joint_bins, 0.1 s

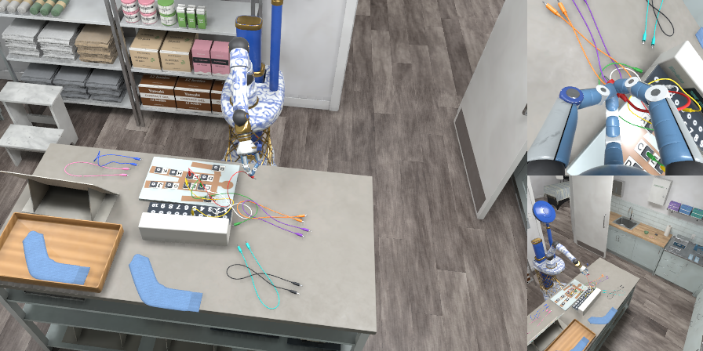R joints -1 25 7 102 34 13 45, 669 118 178, 63 25 -74, 36 -93 -1, 1, tips 0 -6 142, 10 1 144, -10 1 144. Torso joints 530. Base. Camera 2036 307 1796, -64 -6 -76, -11 99 1

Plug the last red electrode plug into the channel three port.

130 133 126 120 115 129 113 31 128 128 128 128 128 128 128 128 128 128 128 128 128
